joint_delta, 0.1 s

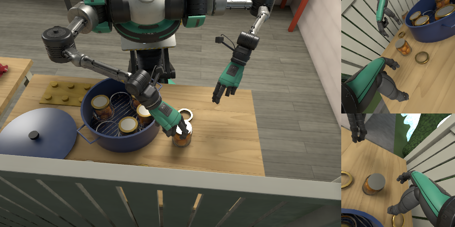R joints 117 23 -94 79 97 -54 -1, 642 33 157, 2 -2 -100, 56 83 -1, 83, tips 15 -2 124, 24 96 126, 6 95 125, -10 40 66, -21 39 60. L joints 139 91 -115 127 95 -57 -5, 480 266 138, -1 0 -100, -76 65 1, 82, tips 15 2 124, 24 -95 126, 7 -96 125, -10 -40 66, -21 -39 60. Torso joints 102. Base. Camera 1079 -38 854, -58 9 -81, 13 99 2

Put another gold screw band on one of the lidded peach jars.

R481525511437509492461499t500500500i500499500m500500500r500501499l500500500 L474411498533433550638501t500501500i500500500m500500500r500500500l500500499 T501 B500500500
